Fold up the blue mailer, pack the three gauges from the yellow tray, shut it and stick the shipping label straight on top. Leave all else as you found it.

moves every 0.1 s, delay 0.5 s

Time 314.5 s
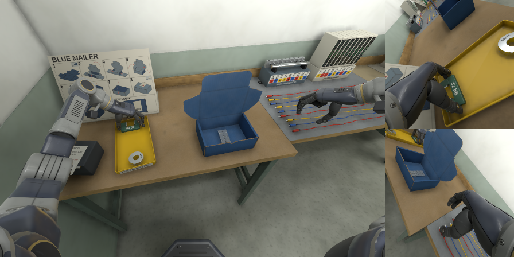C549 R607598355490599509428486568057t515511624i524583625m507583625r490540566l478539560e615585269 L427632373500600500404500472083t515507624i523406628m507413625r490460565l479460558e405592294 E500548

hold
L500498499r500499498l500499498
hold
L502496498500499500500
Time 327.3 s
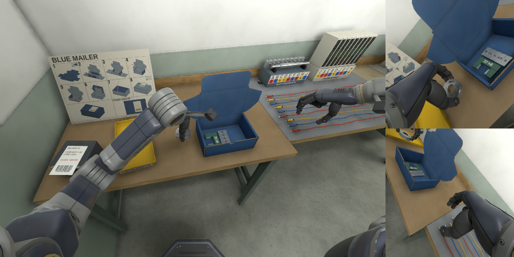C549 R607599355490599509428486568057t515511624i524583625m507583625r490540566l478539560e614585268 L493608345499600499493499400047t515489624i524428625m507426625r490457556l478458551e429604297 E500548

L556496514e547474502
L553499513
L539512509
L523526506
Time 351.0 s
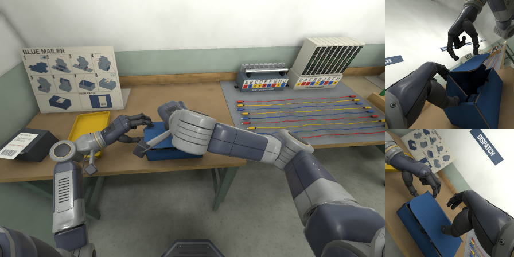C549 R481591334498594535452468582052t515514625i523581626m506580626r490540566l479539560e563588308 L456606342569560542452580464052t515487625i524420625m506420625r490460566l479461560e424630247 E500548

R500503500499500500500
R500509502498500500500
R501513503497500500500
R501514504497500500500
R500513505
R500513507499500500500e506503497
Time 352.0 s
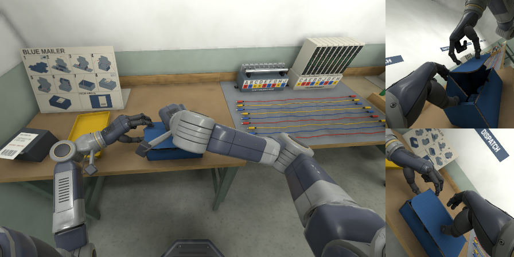C549 R481596335498595531452472583052t515514625i523581626m506580626r490540566l479539560e564591307 L456606342569560542452580464052t515487625i524421625m506420625r490460566l479461560e424630247 E500548

R501508498508500500500 L476477497498494502500
R501508496508500500500t499503499 L474479488494485506500i500499500e495499490
R501508495509500501500t499504499 L474481480492478509500e504503483
R502510494511500501500t498505499 L475483475491474510500e508504484
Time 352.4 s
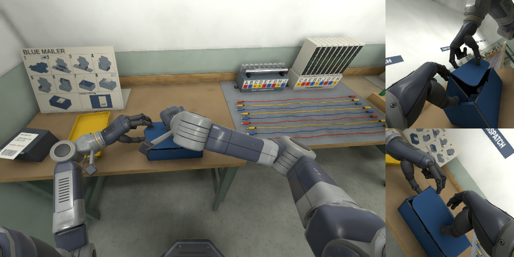C549 R481601339499595530452473583054t515512625i523581626m506580626r490540566l479539560e566592306 L456607342569560542452580464051t515487625i524422625m506420625r490460566l479461560e425630248 E500548

R502511493512500501500 L476485475490473511500e505502488
R502512492512500501500t499504500 L476485476490473511500
R501509493509500501500 L481488481492479509500
R500504496505499501500 L491494491496489504500
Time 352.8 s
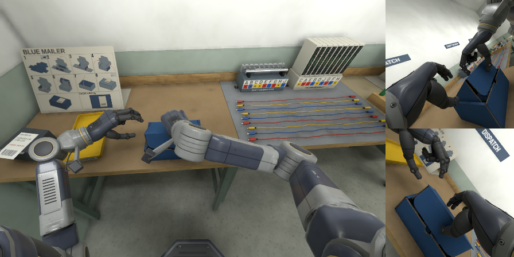C549 R481605339498592539452465581055t516511624i523581626m506580626r490540566l479539560e568596304 L446599341561564546453576455052t515487625i524420625m506420625r490460566l479461560e421628247 E500548

L498499498
Rt500501501
Rt500500501
hold
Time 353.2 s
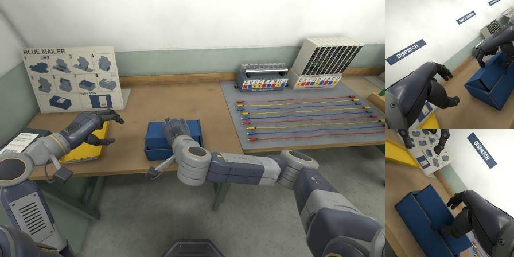C549 R481609337497585553453452574051t515514624i523581626m506580626r490540566l479539560e570601300 L434593331529579554466561429052t515487625i524420625m506420625r490460566l479461560e422629242 E500548

R501500500
L501498498
Rt500501500 L502498498
hold
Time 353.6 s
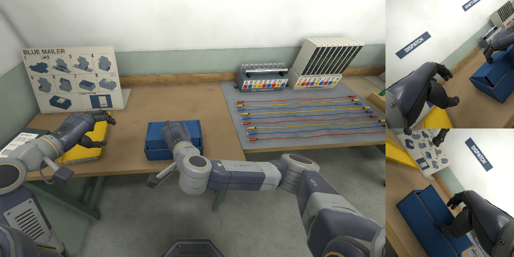C549 R481610336496583556452449572051t514514624i523581626m506580626r490540566l479539560e571602299 L431591328521582554471558424052t515487625i524420625m506420625r490460566l479461560e421629242 E500548

hold
hold
R501497500488500501500
R502494500476500502500e495492508
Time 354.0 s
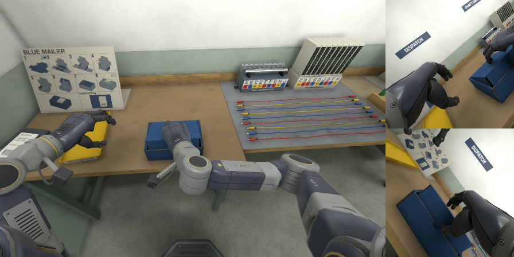C549 R481610336496583556452449572052t515514625i523581626m506580626r490540566l479539560e571602298 L431591328521582554471558424052t515487625i524420625m506420625r490460566l479461560e421629242 E500548

R501493498472499503500e495488510
R501495497472498502500t500499500
R500501495476499498500
R499509494481499494500i501497500
R499513495487499495500
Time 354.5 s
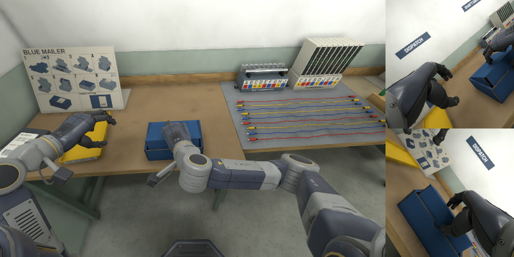C549 R481610336496586550453454575051t515514625i523581626m506580626r490540566l479539560e571602299 L431591328521582554471558424052t515487625i524420625m506420625r490460566l479461560e421629242 E500548

R500513497494500497500i501497499m501499499
R501512497i500497499
R501509498
R501504499500500500500m500499500
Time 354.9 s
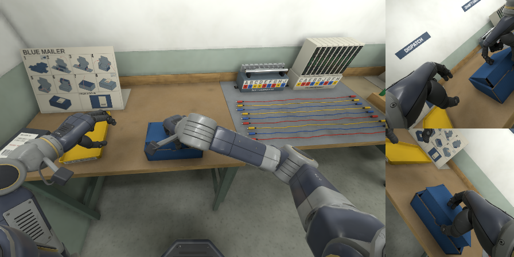C549 R481609334495599513453486587053t515514625i523583626m506581626r490540566l479539560e567597303 L431591328521582554471558424052t515487625i524420625m506420625r490460566l479461560e421629241 E500548

Ri500501501
hold
Rm500499501
R501499499i500502500
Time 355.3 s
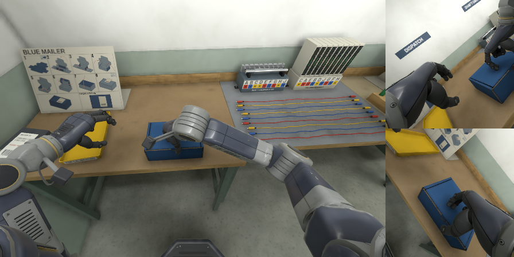C549 R481615333500600501452500588051t515513625i524580625m506581625r490540566l479539560e565597303 L431591328521582554471558424052t515487625i524420625m506420625r490460566l479461560e421629241 E500548

R503485499500500500500
R508469499502500501500e503484509
R524468498508500504500
R540476498513500508500
R548482498516500510500m500501500
R550485499517500510500e550525454
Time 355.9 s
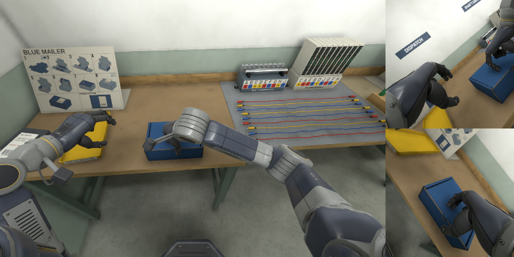C549 R481615333500600501452499587051t515513625i524579626m507580625r490540566l479539560e565597303 L431591328521582554471558424052t515487625i524420625m506420625r490460566l479461560e421629242 E500548

R549486499517500509500e546527443
R548487499517500509500e538530431
R548487498517500509500e520537418
R546487499516500509500e494542417
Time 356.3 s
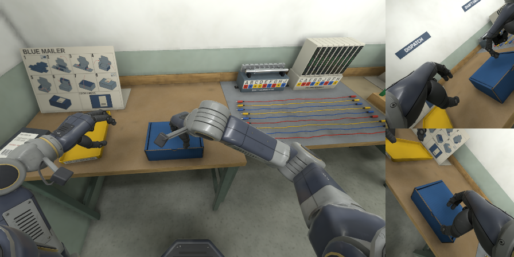C549 R491603333494599511452487587052t515513625i524581625m507580625r490540566l479539560e575596301 L431591328521582554471558424052t515487625i524420625m506420625r490460566l479461560e422629241 E500548

R529491500510501506500e485528448
R510497500504501501500
hold
hold
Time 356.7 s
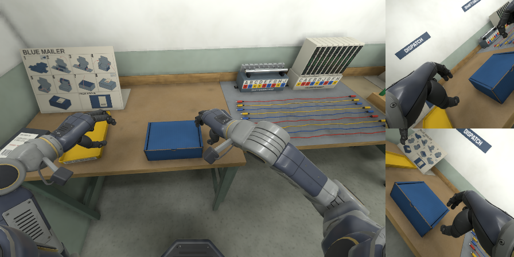C549 R511597333479591537456458579052t515513625i524581625m507581625r490540566l479539560e594609276 L431591328521582554471558424052t515487625i524420625m506420625r490460566l479461560e421629242 E500548

hold
hold
hold
R501500499
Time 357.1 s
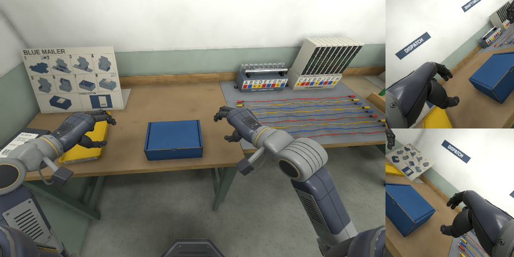C549 R523593334472582551460442571052t515513625i524581625m507581625r490540566l479539560e591620253 L431591328521582554471558424052t515487625i524420625m506420625r490460566l479461560e421629242 E500548

R501500499
hold
hold
B496502502
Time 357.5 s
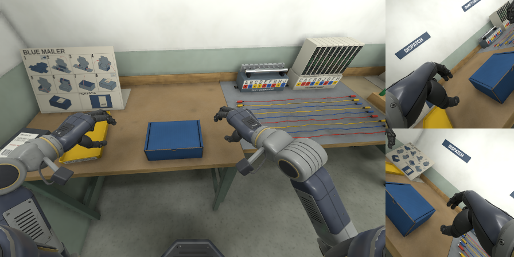C549 R523593334473582550460443572052t515513625i524581625m507581625r490540566l479539560e591620253 L431591328521582554471558424052t515487625i524420625m506420625r490460566l479461560e421629242 E500548

B485507509
B471513517
B463517521
B464516520
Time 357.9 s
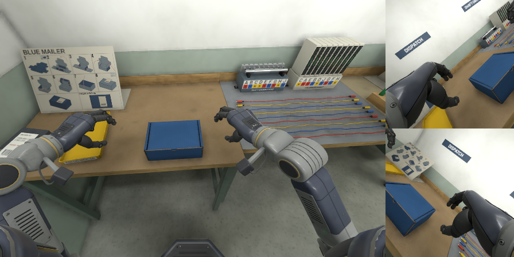C549 R524593334473582550460443572052t515513625i524581625m507581625r490540566l479539560e591620253 L431591328521582554471558424052t515487625i524420625m506420625r490460566l479461560e421629242 E500548

B474511515
hold
hold
hold
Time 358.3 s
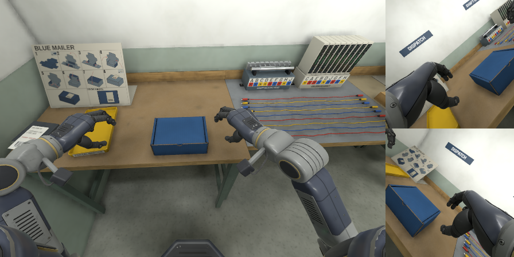C549 R523593333472582550460443572052t515513625i524581625m507581625r490540566l479539560e591620252 L431591327521582553471557423052t515487625i524420625m506420625r490460566l479461560e421629242 E500548

hold
hold
hold
hold
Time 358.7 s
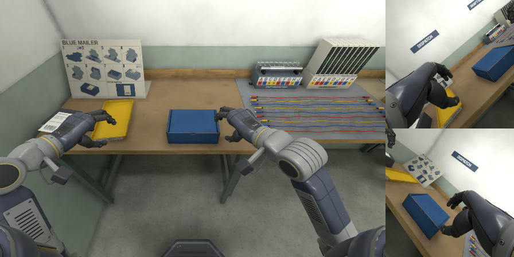C549 R524593335473582551460442571052t515513625i524581625m507581625r490540566l479539560e592620255 L432591329521581554471558424052t515487625i524420625m506420625r490460566l479461560e422629244 E500548

hold
hold
hold
L475504499504497499500t500495500i500505500m500505500
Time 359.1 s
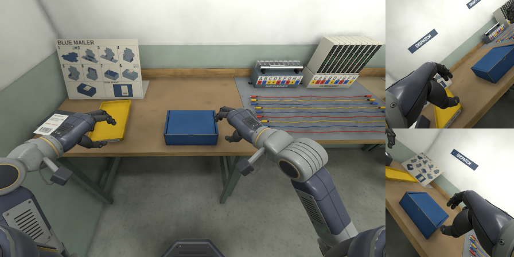C549 R523593334473582550460443572052t515513625i524581625m507581625r490540566l479539560e591620253 L431591328521582554471558424052t515487625i524420625m506420625r490460566l479461560e421629242 E500548

L451508499508494499500t500488500i500512500m500512500
L442510500509492498500t500488500i500512500m500512500
L442510501509492499500t500491498i500504499m500504499r500500499l500500499
L443511501509492499500t500498500i500502500m500502500r500500499l499500500
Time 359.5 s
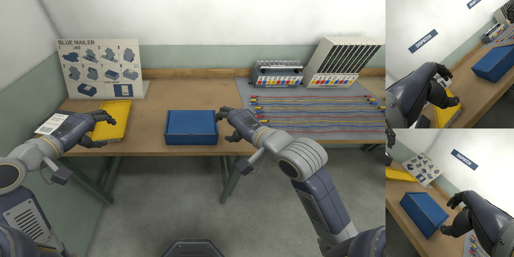C549 R523593334473582550460443572052t515513625i524581625m507581625r490540566l479539560e591620253 L431591328521582554471558424052t515487625i524420625m506420625r490460566l479461560e421629242 E500548

L443511501509492499500t500494498i500504499m500503499
L443510500509492499500t501483495i499510498m500510497r500500498l500499498e491497497
L443510500509492499500t500498500i500501500m500501500r500500501l501500500e487496497
L443510501509492499500t501494499i500503500m500503500r500500499l501500499
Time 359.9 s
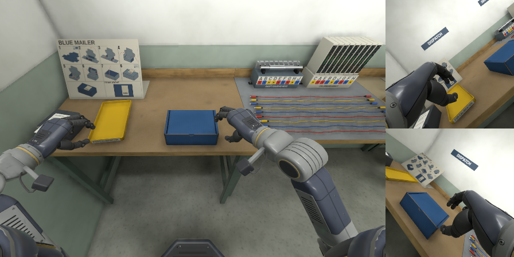C549 R524593334473582550460443572052t515513625i524581625m507581625r490540566l479539560e591620253 L411594329517575564479566428030t515476625i524432625m506431625r490460566l479461560e426630240 E500548

L443510501509492499500t499510503i501495501m500495502r500500501l500500501
L444510501509492499500i500496501l500500501
L446511502509492499500
L453516505508493499500
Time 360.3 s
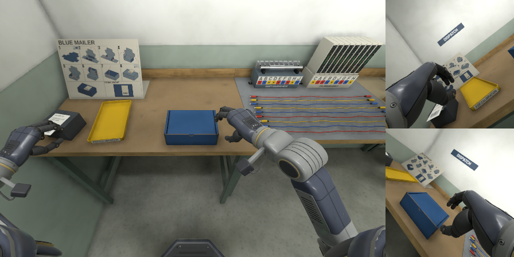C549 R524593334473582550460443572052t515513625i524581625m507581625r490540566l479539560e591620253 L385599330510565575488576436011t516464621i523438624m506437623r490460565l478461558e424630239 E500548

L463523509507495499500
L481528513504497499500
L496529515501498500500e499499505
L502519509
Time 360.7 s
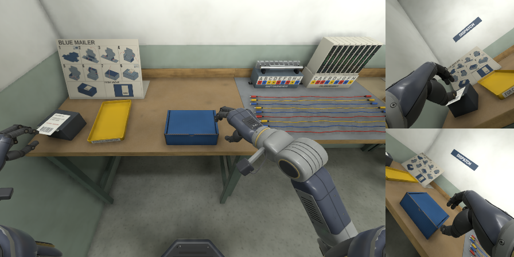C549 R524593334473582550460443572052t515513625i524581625m507581625r490540566l479539560e591620253 L360603331503554584497584446024t515472624i524433625m506433625r490460566l479461559e417627240 E500548

L502506502
hold
hold
hold
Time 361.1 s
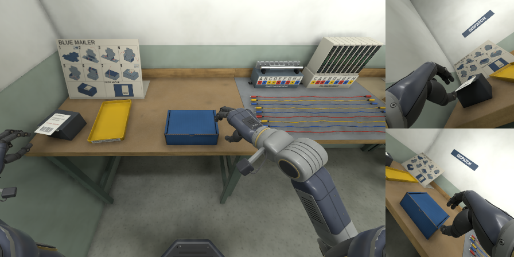C549 R524593334473582550460443572052t515513625i524581625m507581625r490540566l479539560e591620253 L347613337498547588502588453026t515474624i523433625m506433625r490460566l479461560e412625244 E500548

hold
hold
L500498499
hold
hold
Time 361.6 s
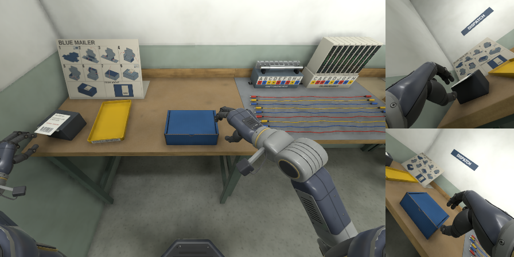C549 R524593334473582550460443572052t515513625i524581625m507581625r490540566l479539560e591620253 L347617338497547588501588453026t515474624i523433625m506433625r490460566l479461560e412625245 E500548

L501499499
hold
L502500504
L503501513
L504500518
L505499518
L504499517
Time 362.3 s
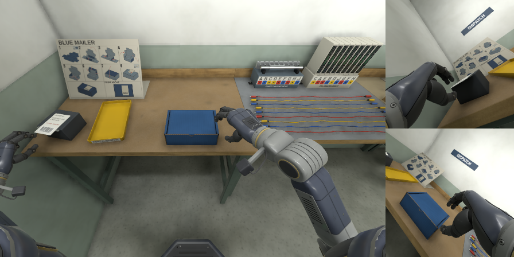C549 R524593334473582550460443572052t515513625i524581625m507581625r490540566l479539560e591620253 L347617338497547588501588453026t515474624i523433625m506433625r490460566l479461560e412625245 E500548

L504499516
L503499512
L502499505
hold
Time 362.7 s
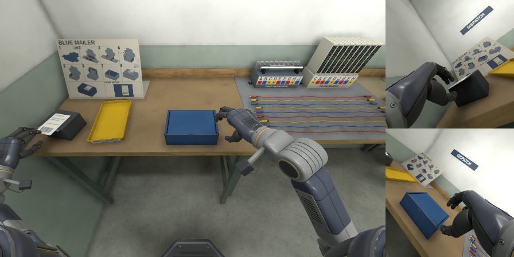C549 R524593334473582550460443572052t515513625i524581625m507581625r490540566l479539560e591620253 L348617344498547588501588453026t515474624i523433625m506433625r490460566l479461560e411624247 E500548

hold
hold
Lt500494500i500505500m500505500
hold
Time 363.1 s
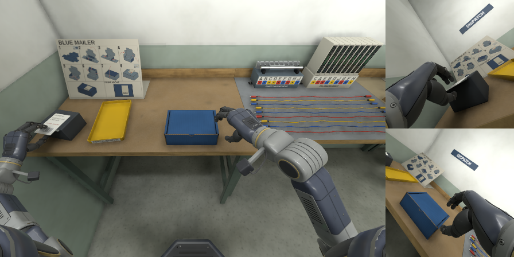C549 R524593334473582550460443572052t515513625i524581625m507581625r490540566l479539560e591620253 L349617351498547588501588453026t515474624i523433625m506433625r490460566l479461560e410623250 E500548

Lt500494500i500506500m500505500
Lt500495500i500506500m500505500
Lt500495500i500506500m500505500
Lt500495500i500506500m500505500
Lt500495500i500506500m500505500
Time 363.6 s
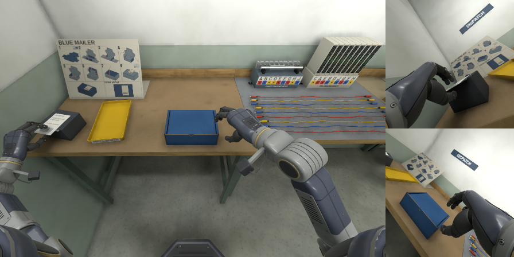C549 R524593334473582550460443572052t515513625i524581625m507581625r490540566l479539560e591620253 L349617351497547588501588453021t515471625i523435626m506435625r490460566l479461560e410623250 E500548

Lt500495500i500506500m500505500
Li500502499m500505500
Lt500495498i499504498m500501499
Lt501489496i498507497m500504497r500500498l500500498
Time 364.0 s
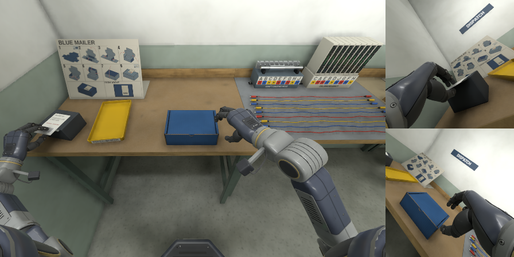C549 R524593334473582550460443572052t515513625i524581625m507581625r490540566l479539560e591620253 L349617351497547588501588453007t515464625i524443626m506442625r490460566l479461560e410623250 E500548

Lt502483494i498510497m499507496r500500497
L500498498t502483493i498511496m499508496r500500497l501500497
L500496495501500500500t502484494r500500497
L499492491502500500500r500500497l501499498
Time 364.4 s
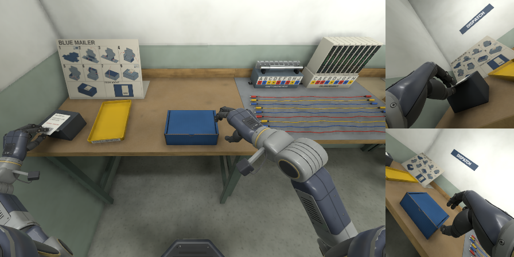C549 R524593334473582550460443572052t515513625i524581625m507581625r490540566l479539560e591620253 L349617351497547588501588453001t515462625i524446626m506446626r490460566l479461560e410623250 E500548

L498488487503500500500r500500497l501500498
L498484483504500500500t502486494m499508496r500500497l500500498
L499482484506500501500l500500498
L498482484507500501500r500499497l500500498
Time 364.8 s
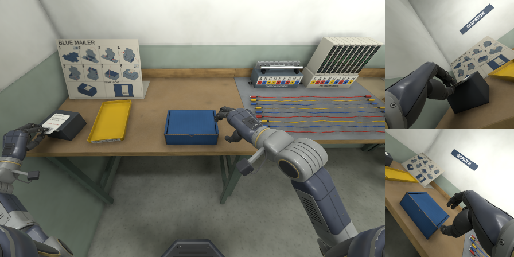C549 R524593334473582550460443572052t515513625i524581625m507581625r490540566l479539560e591620253 L349617350497547588501589453000t515458624i525447626m506446625r490460563l479461557e410623250 E500548

L498481484507501500500
L497479482507501500500m500508496l500499498e499500494
L496476478507500500500
L496474474506500500500r499499499
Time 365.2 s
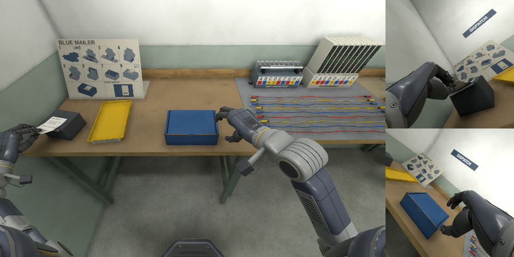C549 R524593334473582550460443572052t515513625i524581625m507581625r490540566l479539560e591620253 L348611345497542591502591458000t515457624i525448625m506446625r491460559l479460554e411624249 E500548

L496473472505500500500
L496478478504500500500i497509496r499498499l500499499
L498489490
L500497497
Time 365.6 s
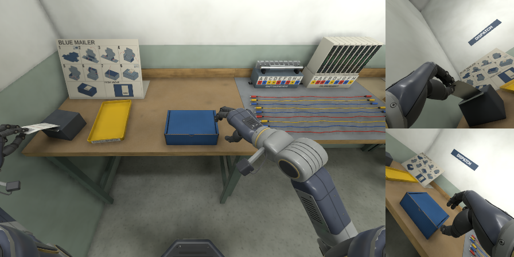C549 R524593334473582550460443572052t515513625i524581625m507581625r490540566l479539560e591620253 L347602338497532595501595468000t515458624i525448625m506446625r491459557l479460552e411624247 E500548

hold
L501499499
R500500502500499500500 L512496503498500500500
R500500509499497499500 L533491511495499500500
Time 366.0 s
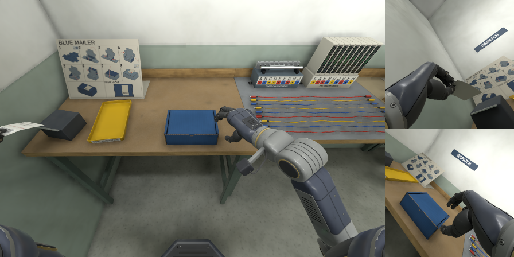C549 R524593334473582550460443572052t515513625i524581625m507581625r490540566l479539560e591620253 L345593329497526597501597474000t515458624i524448625m506446625r490458556l478459551e411624245 E500548

R500499514499495499500 L547488516493498500500
R500499515499495499500 L552487518493498500500e527511493
R499499514498495499500 L551487518493498499500
R498499514499495499500 L550487516493498499500
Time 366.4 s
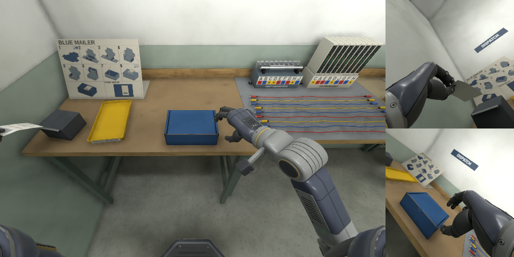C549 R524593334473582550460443572052t515513625i524581625m507581625r490540566l479539560e591620253 L345592328497526596501597474000t515458624i524448625m506446625r490457556l478458551e411624244 E500548

R498498515499495499500 L550487516493498499500
R499499515499495498500 L550488517493498500500
R499499515499495498500 L551488517493498500500
R498499514499495499500 L551489516493498499500
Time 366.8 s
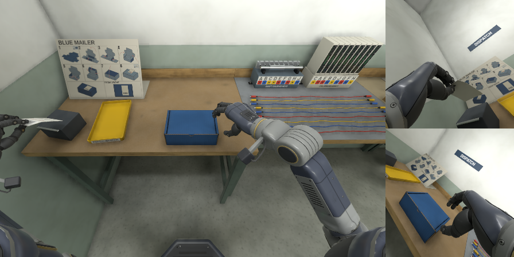C549 R523593340471584547454445570052t515513625i524581625m507581625r490540566l479539560e595616259 L365588336495536593502593464000t515458624i524448625m506446625r490457556l478458551e420629242 E500548

R498499514499495499500 L551491515494498499500
R499499514499495499500 L551493514496498500500
R498499515498495499500 L551495513497498500500
R498499515498495499500 L551497512498497500500
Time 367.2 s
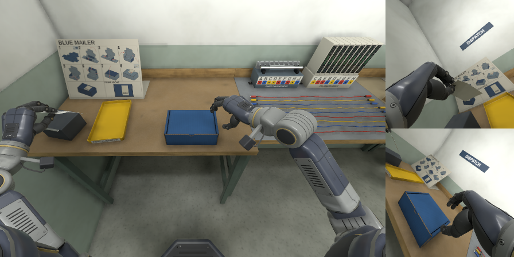C549 R522593347470585542447448567052t515513625i524581625m507581625r490540566l479539560e599610266 L387583343492546588504589454000t515458624i524448625m506446625r490457556l478458551e429631242 E500548

R498499514499495498500e502487514 L551500510499497500500
R498499514499495498500e501487514 L552502508500498500500
R498499514499495499500e499489514 L552504507501497501500
R498499515499495499500 L552506506503497501500
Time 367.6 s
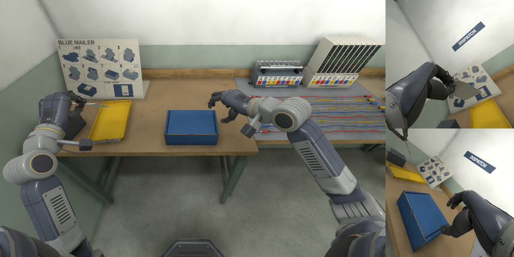C549 R521593354468587538441451564052t515513625i524581625m507581625r490540566l479539560e600605273 L409580350490553584506585447000t515458624i524449625m506446625r490457556l478458551e432632244 E500548

R498499515499496499500 L551508505504498501500
R498499514499496498500 L551510504505498501500
R498500514499495498500 L551512503506497502500
R498499515499495499500 L552513502507497502500
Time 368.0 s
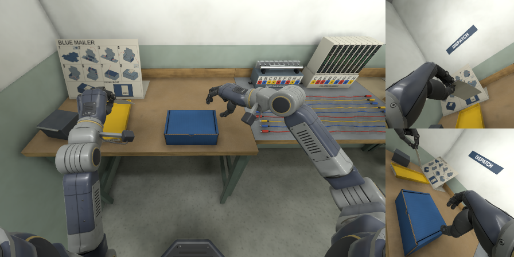C549 R520593360468589533435454560052t515513625i524581625m507581625r490540566l479539560e600599279 L432580355487554583508584446000t515458624i524448625m506446625r490457556l478458551e436632246 E500548

R497499515499495499500 L551513502508498501500t503486495i497509496m500509495e497497517
R497499514498495498500 L551514501508498501500
R497499514498495498500 L550514501508497502500
R497499515499495499500 L551514500508498502500
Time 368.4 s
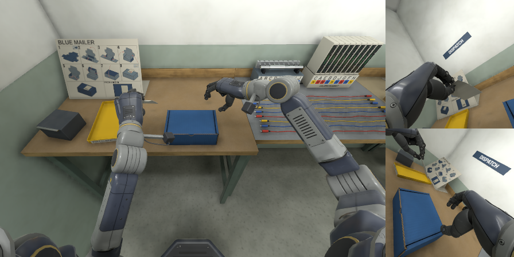C549 R519593367468590529430457557052t515513625i524581625m507581625r490540566l479539560e599594285 L455584357483549586509587452000t515458624i524449625m506446625r490457556l478458551e440633246 E500548

R498499515499495499500 L551515500508498501500
R498499514499495499500 L551515501508498501500
R498499511499497499500 L539511500506498501500
R499499504500499499500 L517505499
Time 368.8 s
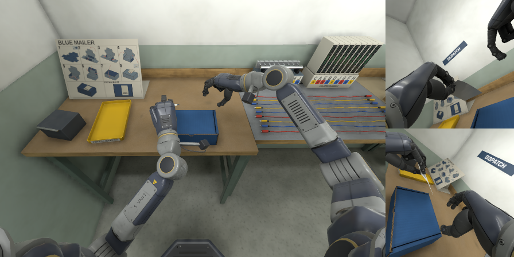C549 R518593374467591524425460552052t515513625i524581625m507581625r490540566l479539560e595590292 L478591358479539590508592462000t515458624i524449625m507447625r490457556l478458551e439632252 E500548

L502501499500500500500
L498499499
R499499499500500500500
hold
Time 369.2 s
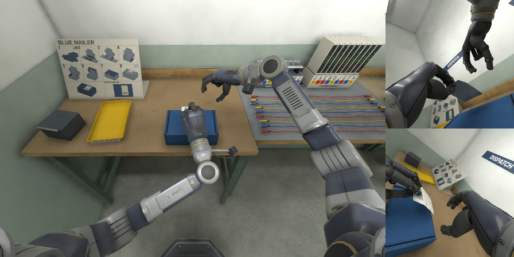C549 R517593380467592519420462547052t515513625i524581625m507581625r490540566l479539560e590586298 L500597359475527593507596474000t515458624i524449625m507447625r490457556l478458551e444628268 E500548

hold
hold
hold
R498499499 L498499498
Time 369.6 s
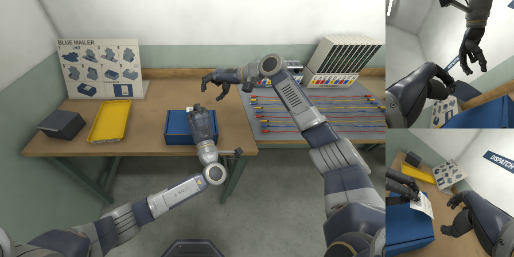C549 R517593381467593519420462546052t515513625i524581625m507581625r490540566l479539560e589585299 L503597359475526593507597475000t515458624i524449625m507447625r490457556l478458551e447626272 E500548

hold
R498499499 L498500499
hold
hold
R487506498e496501502 L500509499500501500500
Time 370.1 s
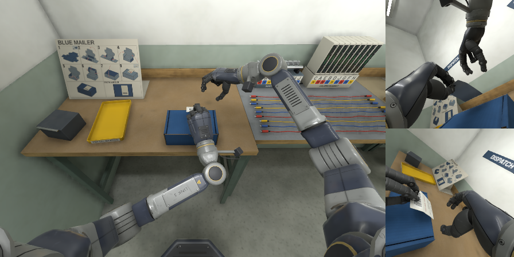C549 R517593381467593519420462546052t515513625i524581625m507581625r490540566l479539560e589585299 L503597359475526593507597475000t515458624i524449625m507447625r490457556l478458551e447626272 E500548

R474513498e491503504 L500518498500502500500
R470516497 L499519496498501500500
R473515497 L499516495496501500500
R475515496 L500513495493501500500
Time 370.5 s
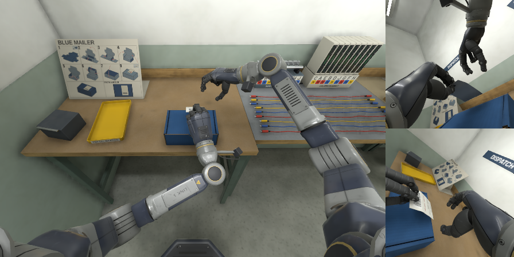C549 R517593381467593519420462546052t515513625i524581625m507581625r490540566l479539560e589585299 L502597359475526593507597475000t515458624i524449625m507447625r490457556l478458551e447627271 E500548

R477514496 L500511494492500500500
R478514497 L500509494491500500500
R480514497 L499507495490500500500
R488516497e495505500 L499504497493500500500
